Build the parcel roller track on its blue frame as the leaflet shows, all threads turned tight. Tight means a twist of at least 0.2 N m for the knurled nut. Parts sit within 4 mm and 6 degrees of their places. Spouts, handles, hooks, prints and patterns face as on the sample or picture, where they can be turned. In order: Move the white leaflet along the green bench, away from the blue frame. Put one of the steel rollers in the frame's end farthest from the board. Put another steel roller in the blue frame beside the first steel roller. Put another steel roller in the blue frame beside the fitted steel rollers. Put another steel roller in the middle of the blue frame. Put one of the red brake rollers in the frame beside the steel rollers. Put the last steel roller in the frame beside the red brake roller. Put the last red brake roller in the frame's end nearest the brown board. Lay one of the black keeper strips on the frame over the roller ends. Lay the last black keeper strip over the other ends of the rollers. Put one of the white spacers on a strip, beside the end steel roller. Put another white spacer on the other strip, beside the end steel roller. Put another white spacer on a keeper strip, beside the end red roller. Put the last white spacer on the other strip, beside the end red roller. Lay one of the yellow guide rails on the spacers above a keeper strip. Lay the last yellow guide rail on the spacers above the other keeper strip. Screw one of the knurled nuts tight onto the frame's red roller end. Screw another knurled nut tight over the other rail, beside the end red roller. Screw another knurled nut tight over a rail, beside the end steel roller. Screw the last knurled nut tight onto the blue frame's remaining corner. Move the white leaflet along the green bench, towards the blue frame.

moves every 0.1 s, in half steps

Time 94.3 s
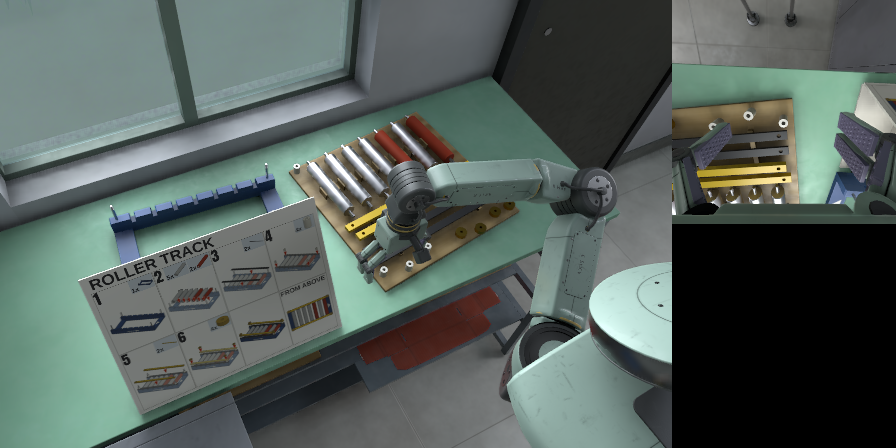C555 R542749404500600500412500452120e629708419

hold
R500494500
R500484500e500484500
R500474500e500474500
R500476500e500474500
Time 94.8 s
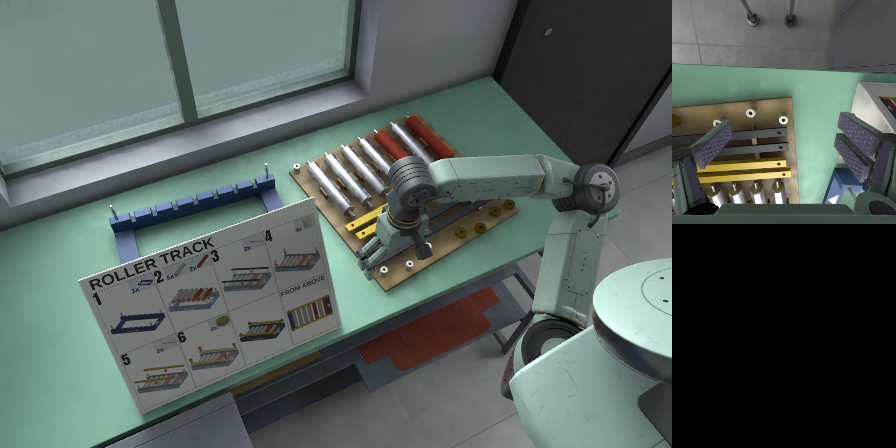C555 R542746404500600500412500452120e629705419

Re500488500
hold
hold
hold
R500498500
R500488500
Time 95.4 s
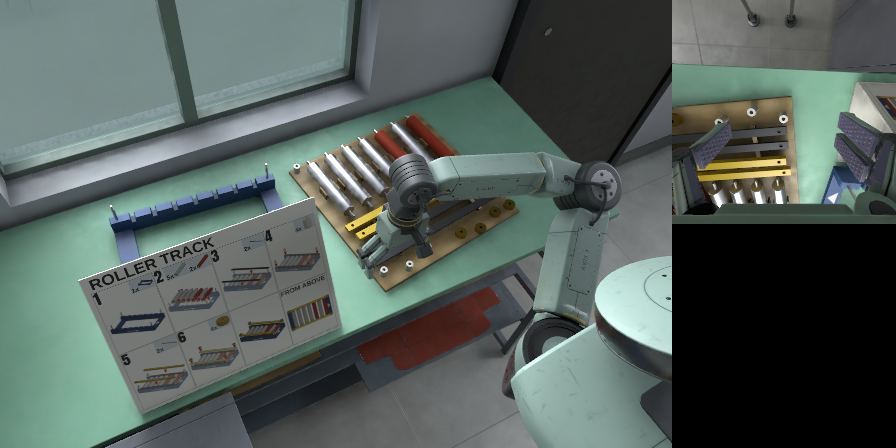C555 R542745404500600500412500452120e629703419

R500474500
R500448500
R500424500
R502404507
R507400522e490460481
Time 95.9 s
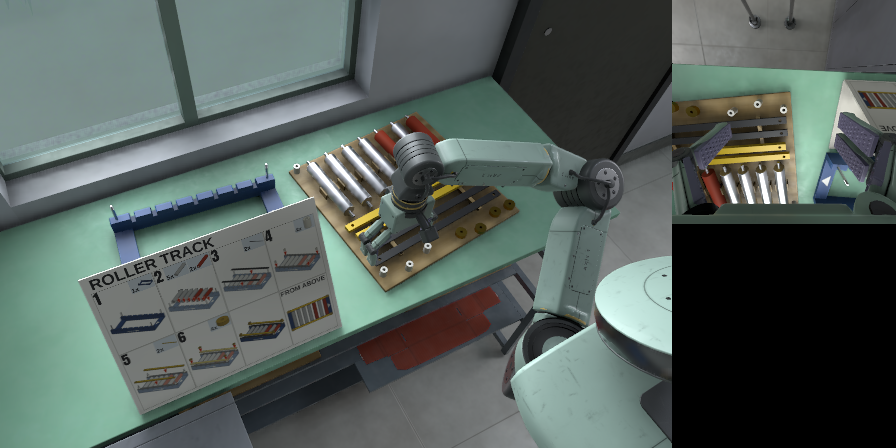C555 R542730404500600500412500452120e627698417

R514428553
R522464577
R524492582
R520500570
R514500546
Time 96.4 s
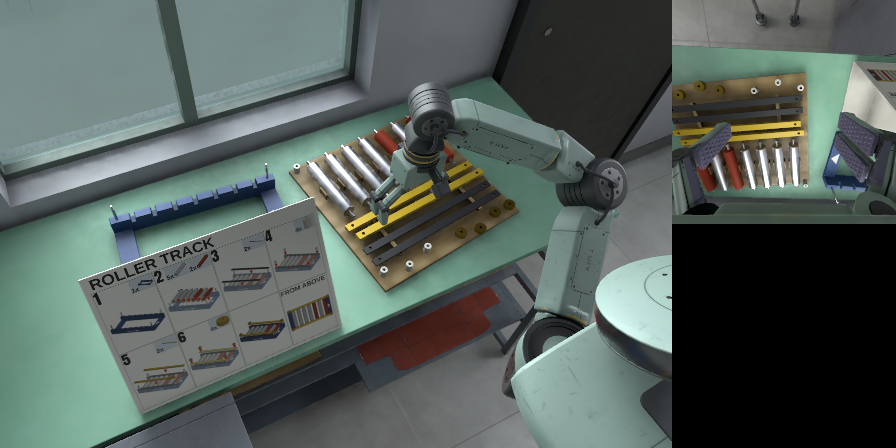C555 R547720419500600500412500452120e628698417

R508500529
R503500514
hold
hold
hold
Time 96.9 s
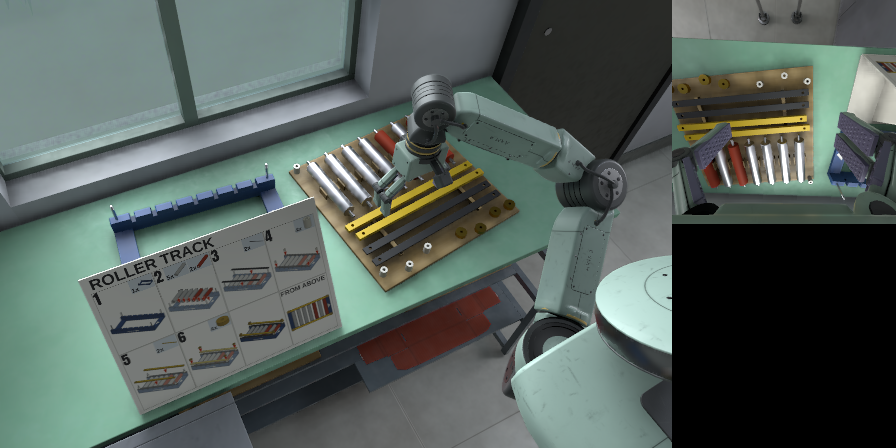C555 R548720424500600500412500452120e629699417

B502502501
B509508505
B519517511
B529526517
B537533522
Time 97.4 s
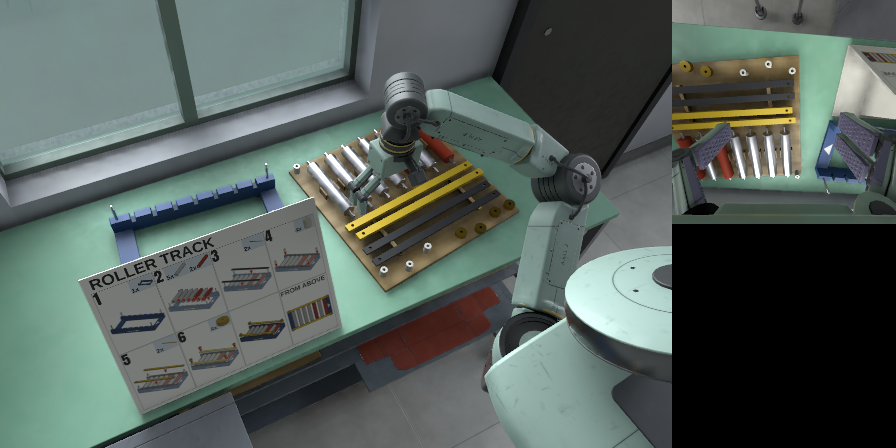C555 R533720425500600500414500449120e617699420

B541538525
B544540526
B543540525
B540537524
B534531521
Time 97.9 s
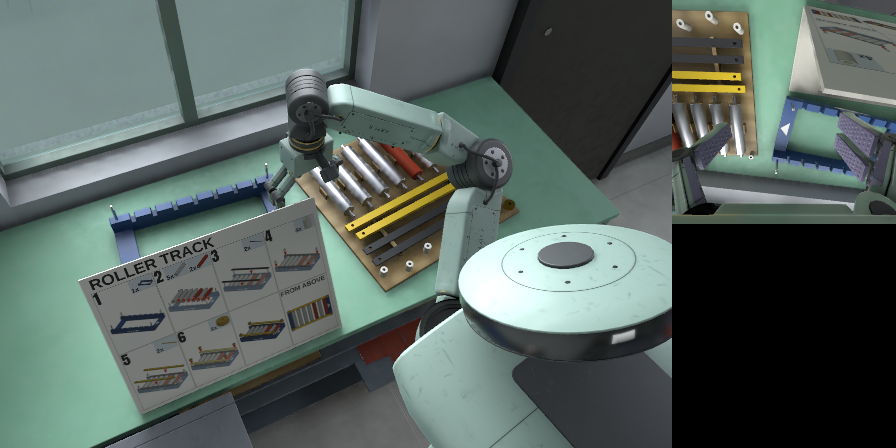C555 R493720424501600500419501441120e578699427

B526524516
B516515510
hold
hold
hold
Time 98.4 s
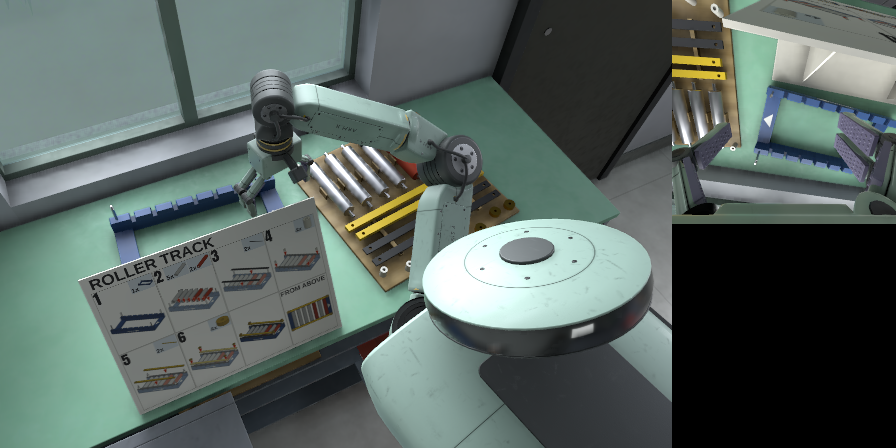C555 R483720423500600500420501439120e564698428

hold
hold
hold
hold
R497498501499504502460
R493494501496508503460
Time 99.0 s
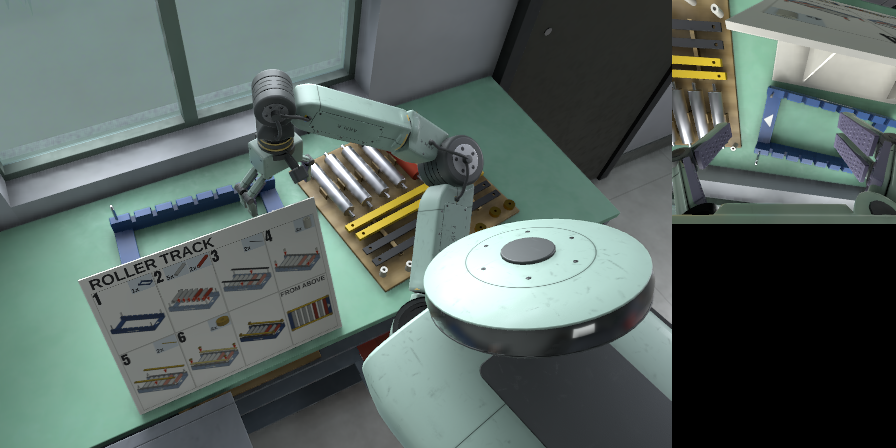C555 R483720423500600500420500440119e564699428

R488486500494516503460
R482480499490524506460
R479476497487532507460
R477474496486536508460
R477476496484536507460
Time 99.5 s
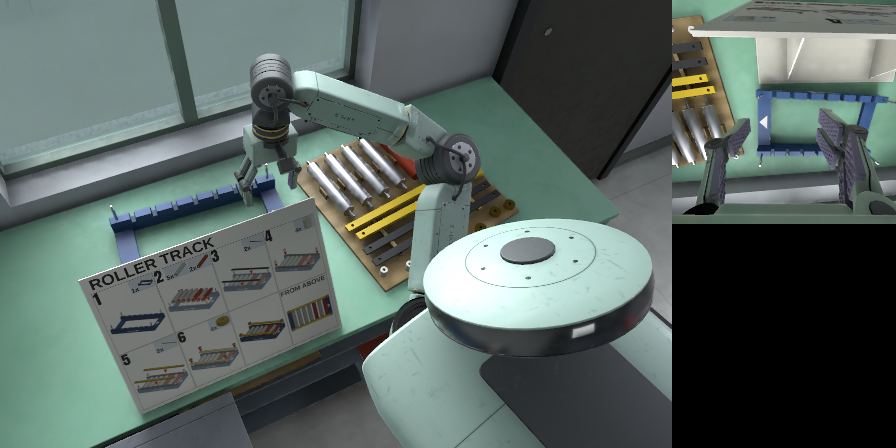C555 R479715423495600493410492457084e562696427

R477476496484536507460
R476478493484534505466
R478478490484534505500
R480480491482534504500
R482480492482534504500e496502503
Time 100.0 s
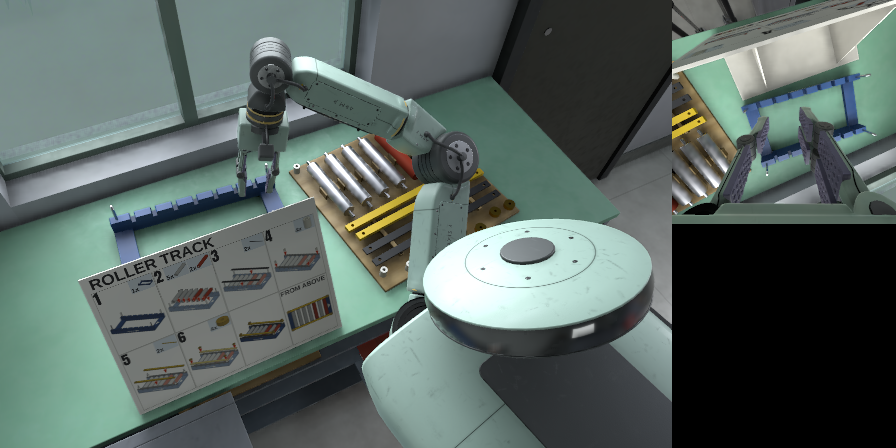C555 R473709421485597481402483491036e560694426

R481482489480534503500e491512508
R480484486480534503500e493510508
R483484486481532501500
R486484485479532500500
R486486485479530500500e497510505
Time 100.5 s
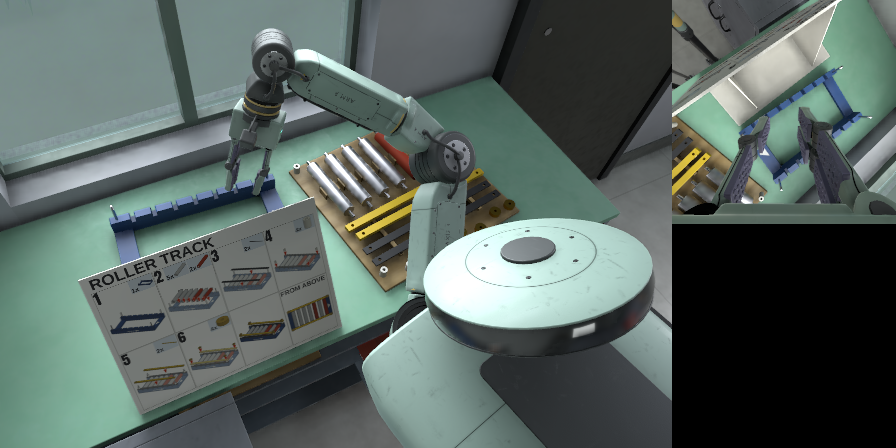C555 R469705418478593471404483520036e559695427

R486488485479530500500e491520511
R485488482479530497500e495516509
R486488480479530497500e500506504
R487488481479528497500e501512507
R488492480477528496500e498522512
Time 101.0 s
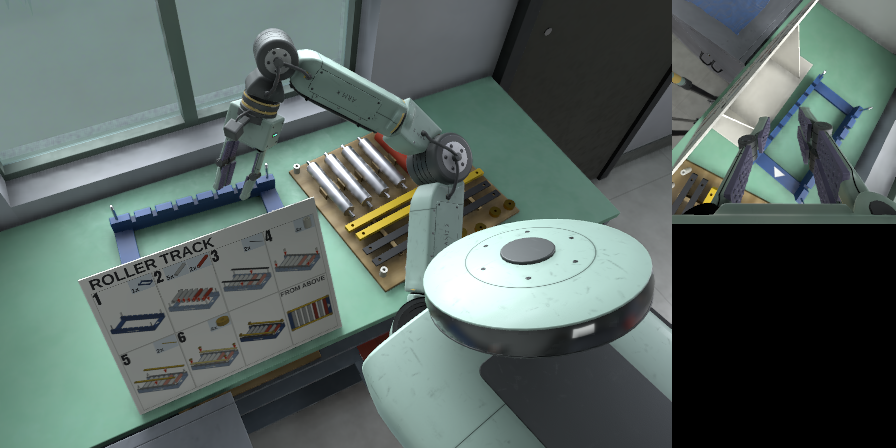C555 R465702414470587461412491548036e559698429

R488494480477528496500e501518510
R489494478478526494500
R492492477478526494500
R492492477476526493500e506514506
R490494476476524493500e499526513
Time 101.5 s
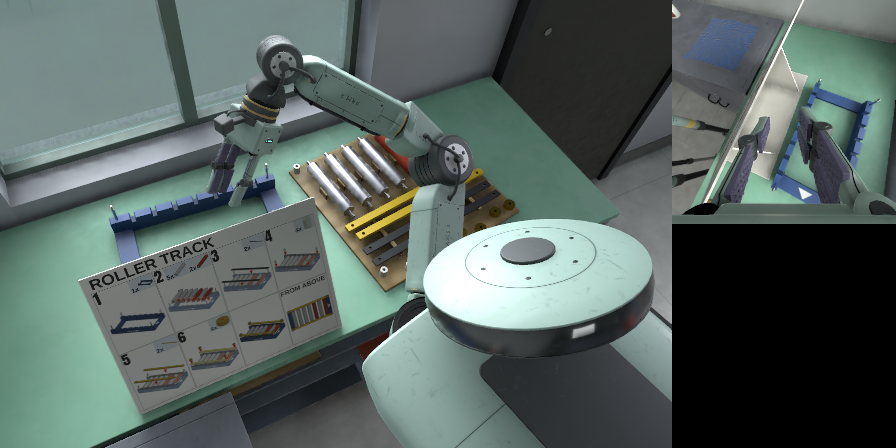C555 R462700408463579452428508569036e560701430

R490496476476524493500e503524511
R491496475476522493500
R494498474474522492500
R494498474474522492500
R494500474474522492500
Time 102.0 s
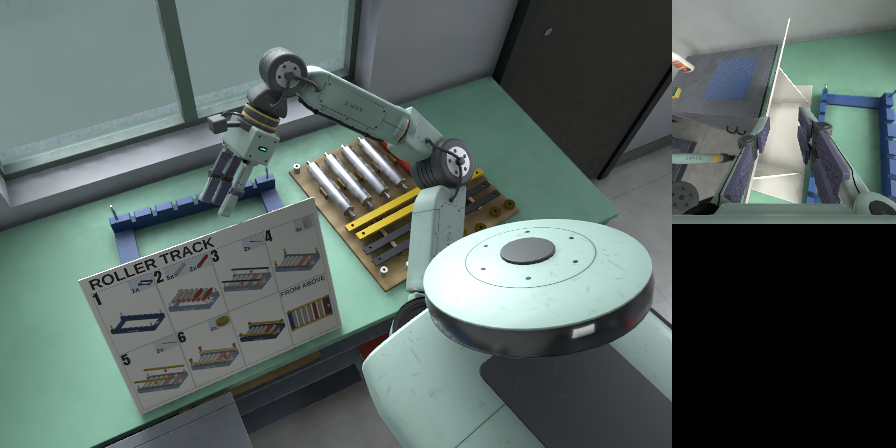C555 R460699402458571444443527578036e562705431

R494498474477520492500
R496498475477518492500
R497500477482514492500
R498500483485512494500
R498500487490508497500
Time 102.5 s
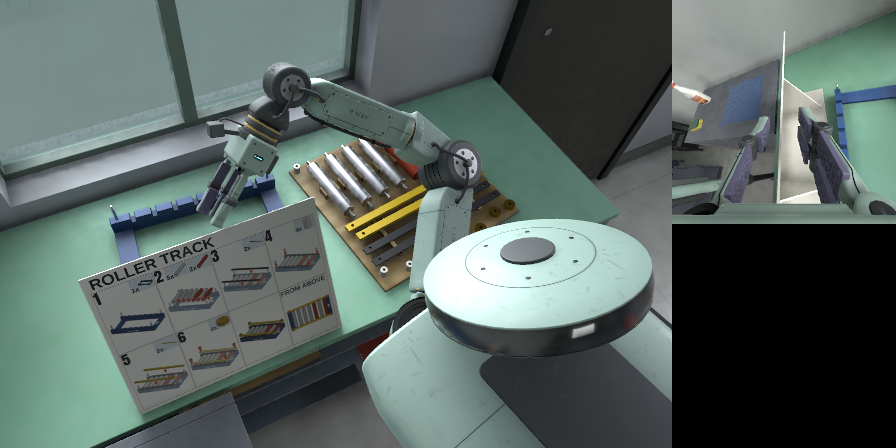C555 R459699395453563439459546579036e566706431

R499500493494504499500
hold
R500500500498500499500
hold
hold
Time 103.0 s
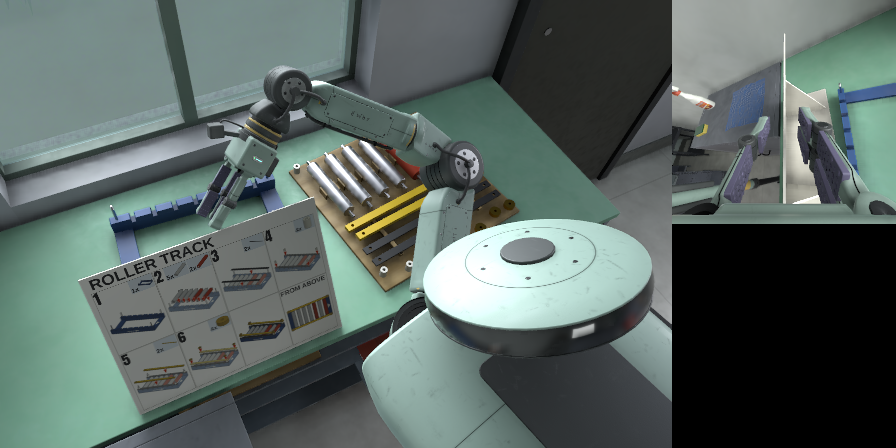C555 R459699394452562437461549578036e567706431

hold
R497506494
R491514488500500500488
R482522479
R478526474
R477530471
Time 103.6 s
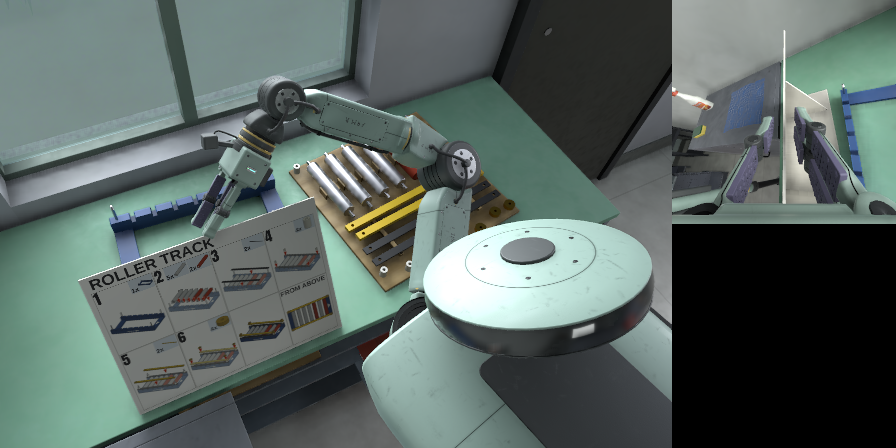C555 R456702391452562437461549578026e565707432

R479528472
R484520480
R489514487
hold
R499502497
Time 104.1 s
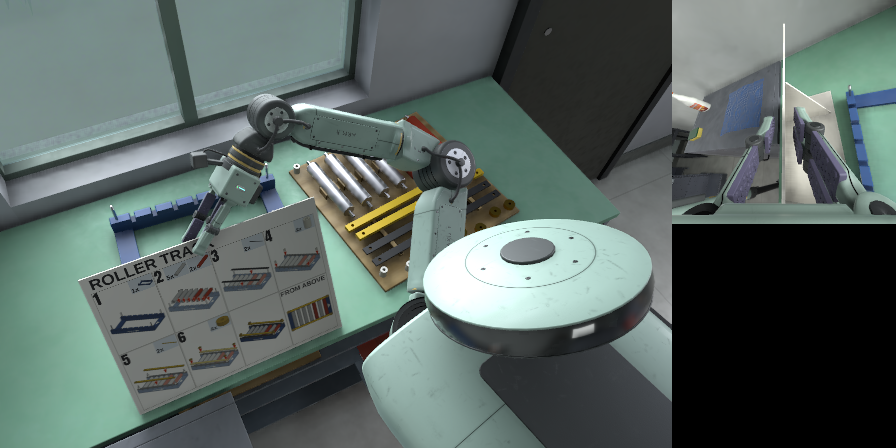C555 R452707386452562437461549578024e563707432

hold
R500500500500500500476
R500500500
hold
hold
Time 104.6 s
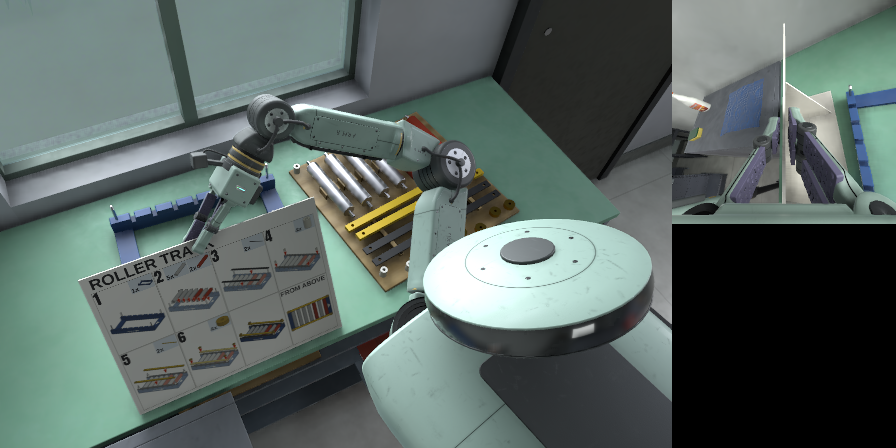C555 R452707386452562437461549578010e563707432

hold
hold
hold
hold
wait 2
R495490497
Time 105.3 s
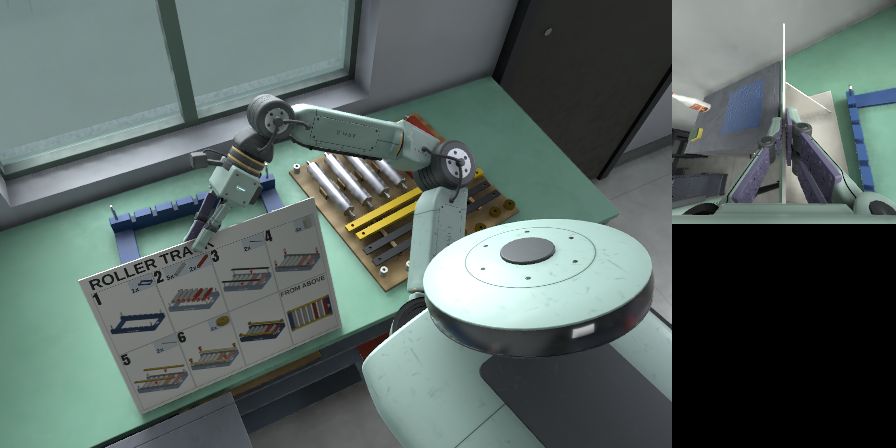C555 R452707386452562437461549578003e563707432

R487482490
R465476476e458492502
R444478461e432492503
R421484449e405496502
R410492440e396498497
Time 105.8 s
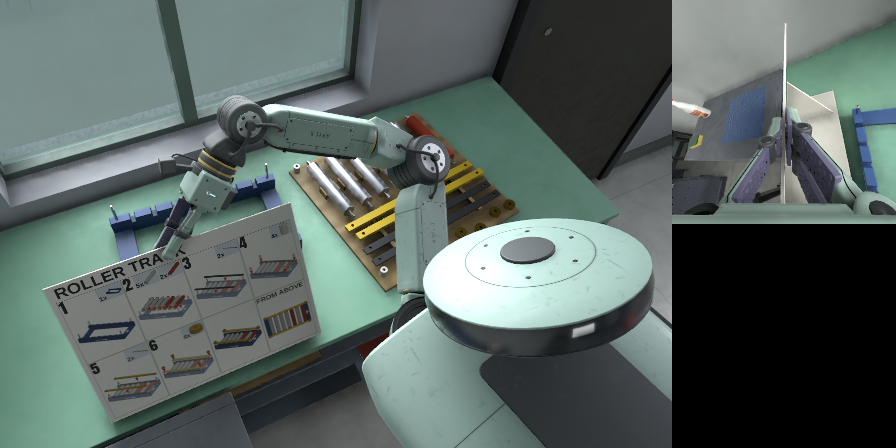C555 R439703377453562438461549578003e550705432

R402496433e390504491
R402498433497500501500e388504483
R402498433e390500475
R405498437e393506470
R408500439500500500500e397506463
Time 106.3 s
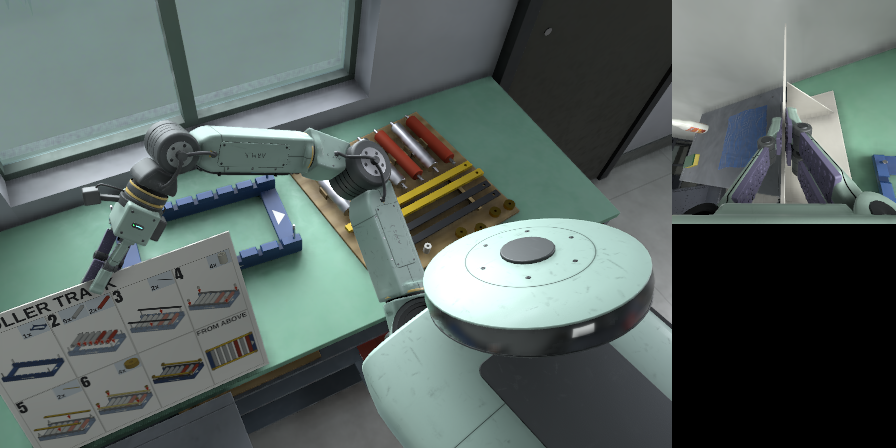C555 R414703360453562437460549578003e522705427

R415504443
R426504452
R441508462
R464516478
R484520491
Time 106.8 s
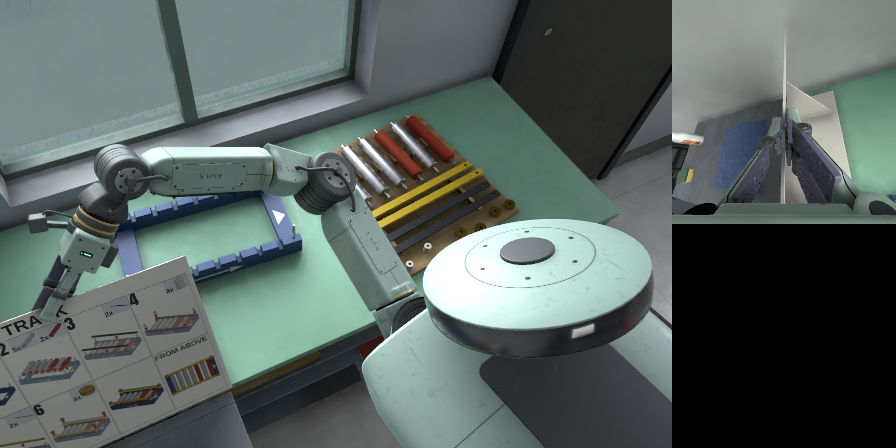C555 R399706350453562437460549578003e505705419

R497518501
R500510500498498499530
hold
R501504498
hold
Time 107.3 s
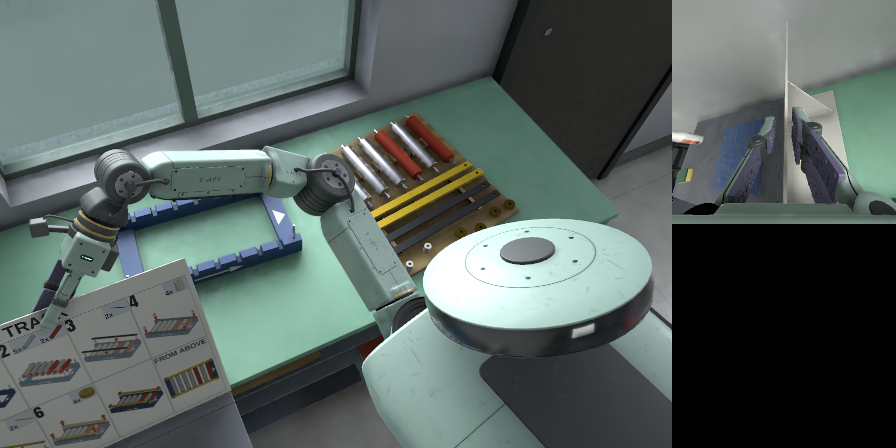C555 R399708350453561436460549577020e505707419

hold
hold
hold
hold
R505492507
R511484518
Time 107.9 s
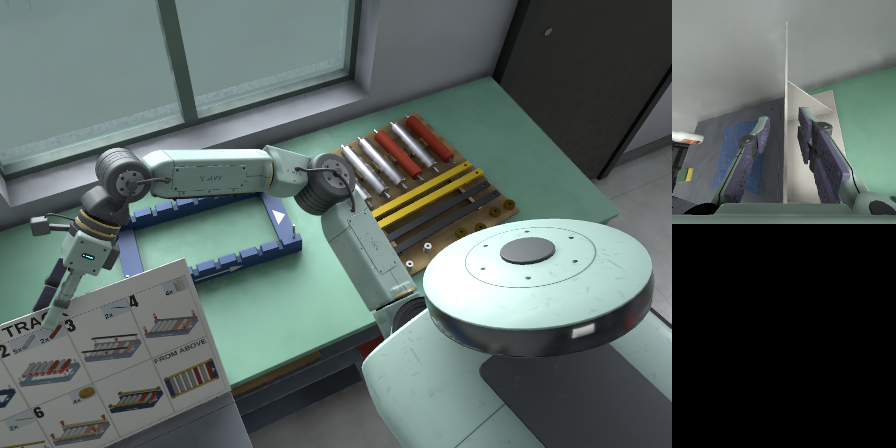C555 R400707351453561436460549577036e505707419

R524468534
R537460548501502498503
R549468564502506492500
R559486579503510483500e542502524
R563506588503514479500e544510527
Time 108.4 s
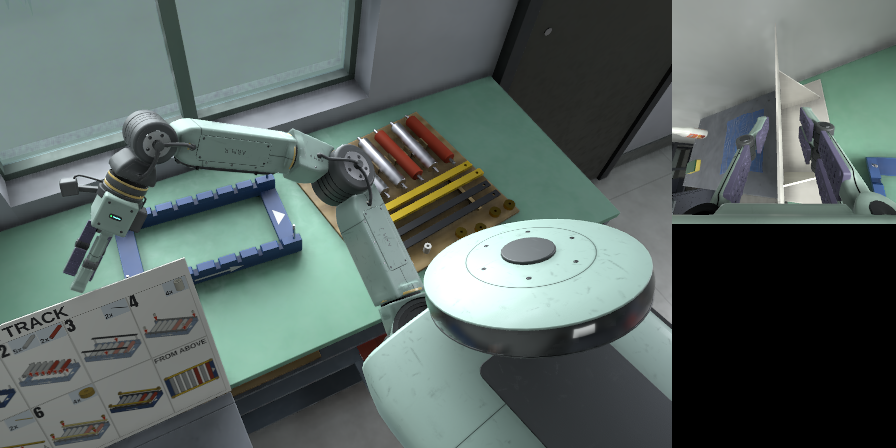C555 R410700364454565439465550579039e514705423

R566518595502516476500
R569524594503516474500
R568524591506516473500
R568524591506518473500
R571524595506520473500
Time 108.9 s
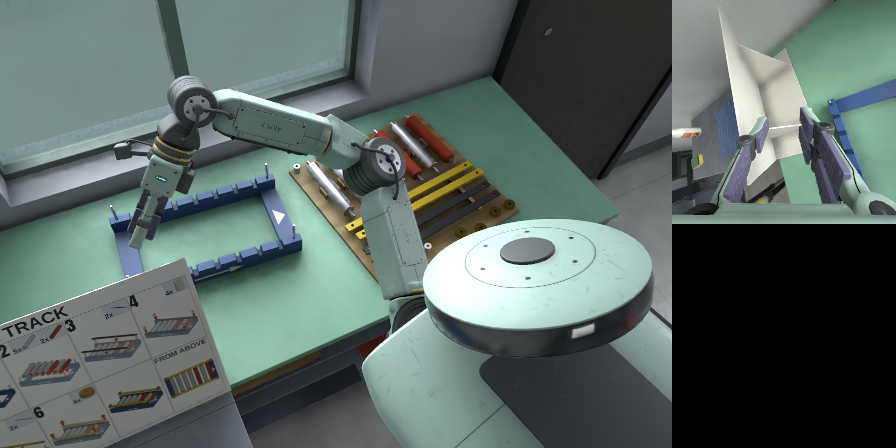C555 R429706390461577449492553585039e529705429

R570526592506520473500
R570528592508522474500
R572530589508522474500
R575532583509522475500
R578536581509522475500
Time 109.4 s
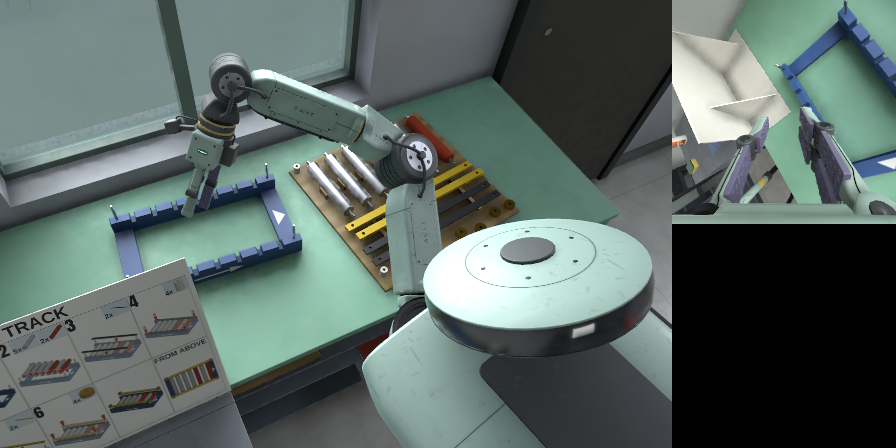C555 R447713413470587461519546587039e544703431

R580540577508524477500
R584544575508524477500
R584546568510524478500
R587550565512524479500
R587550558511524481500
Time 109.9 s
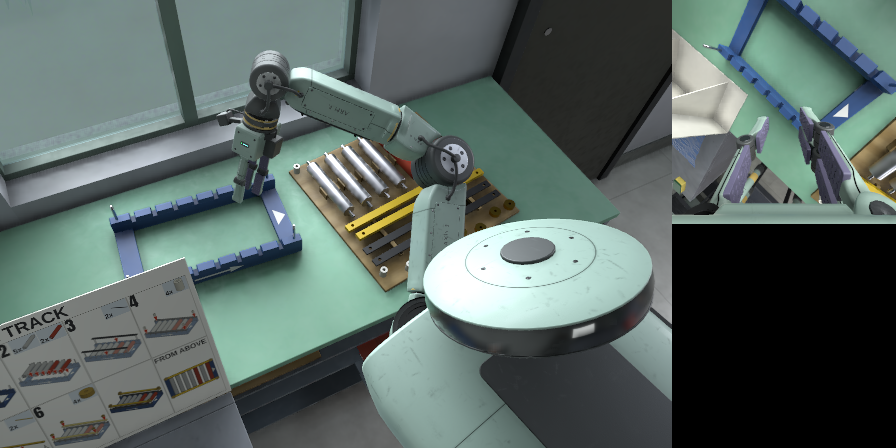C555 R466724429479594472543535583039e561702430

R590554555511524481500
R589554550510524483500
R592558549512524484500
R590558548512524484500
R591558547512524484500
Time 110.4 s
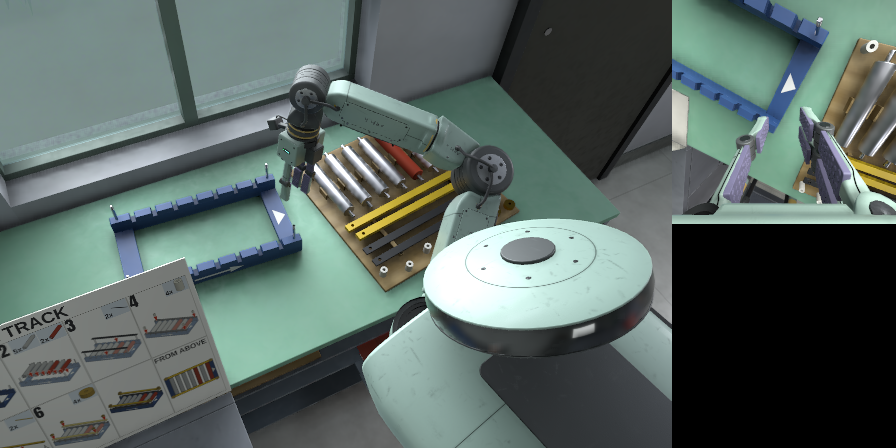C555 R492739444489598486566518573039e580704426

R591558547513524485500
R587554545514524487500
R581550543514522487500
R565540535510520490500
R552532527508516491500
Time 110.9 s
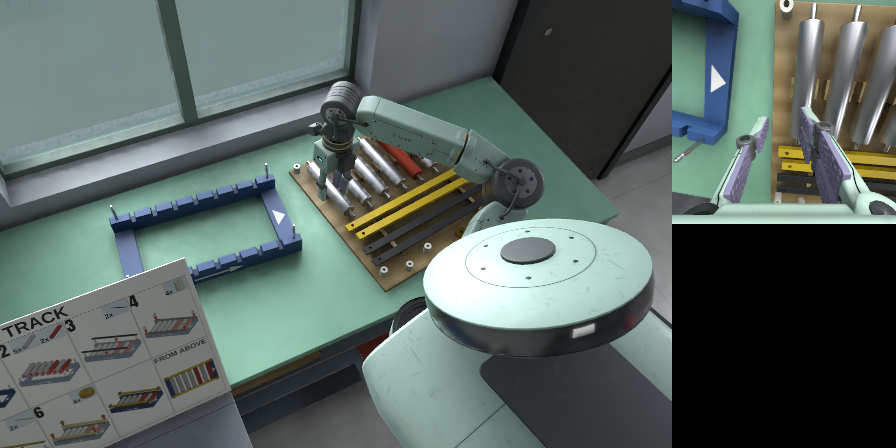C555 R511751453497600497579504561039e595705420

R535522520506510494500
R521514512504506497500
R510506506
hold
hold
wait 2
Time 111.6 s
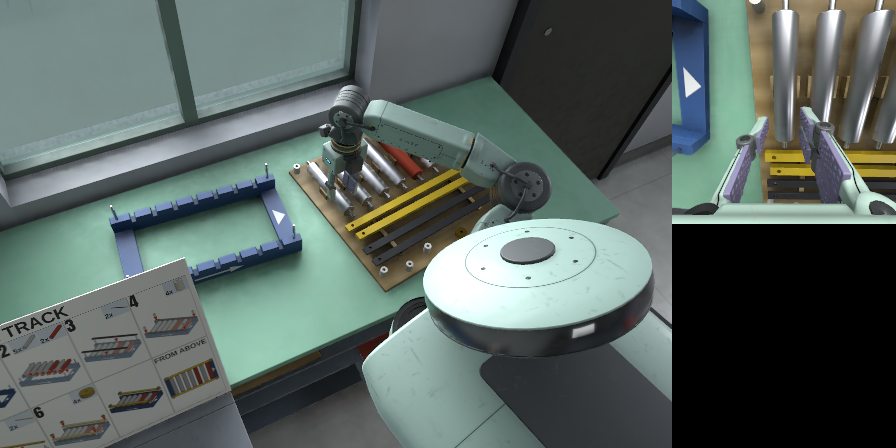C555 R516755456499600500582500557039e598706418

R500510500
R500520500
R500530500
R500532500
R502528501
